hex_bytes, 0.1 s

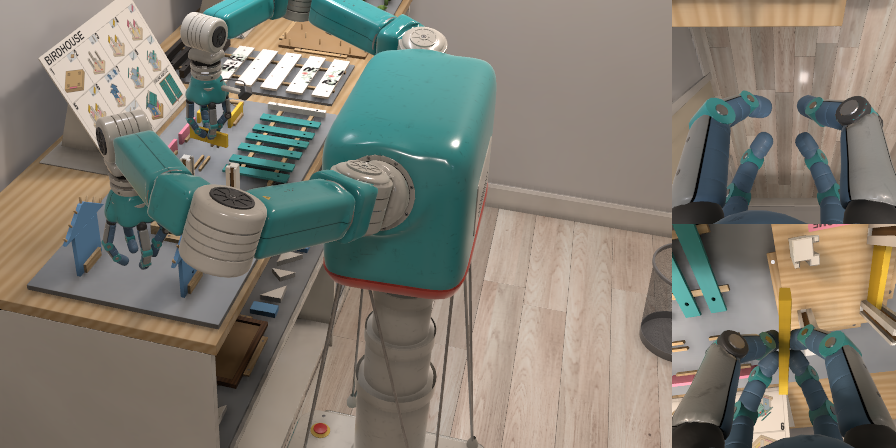R -227 906 1633, 0 100 0, -93 0 -36, 8, tips 0 -11 123, 11 0 123, 0 11 123, -11 0 122. L -283 869 1159, 0 100 0, 87 0 50, 32, tips 0 23 123, 22 0 123, 0 -22 123, -23 0 123. Base. Camera 1083, 2 57 82, 100 -4 0

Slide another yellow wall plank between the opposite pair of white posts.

84082084E8067FE792FFF800800800800800800800800800800800800800800800800800800BE7800800800800800800800800800800800800800800800
